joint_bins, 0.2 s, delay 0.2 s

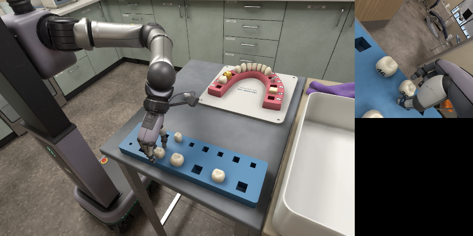R joints 74 44 -80 99 80 -63 38, -75 -587 45, 0 0 -100, -100 -5 0, 27, tips 13 12 105, 13 66 106, 6 37 62, -8 34 56. Torso joints 775. Base. Camera -313 -862 477, 58 46 -67, 52 -84 -13

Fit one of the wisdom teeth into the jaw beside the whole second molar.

128 127 128 129 128 128 128 72 128 132 128 128 125 128 128 128 128 128 128 128 128 128 128 128
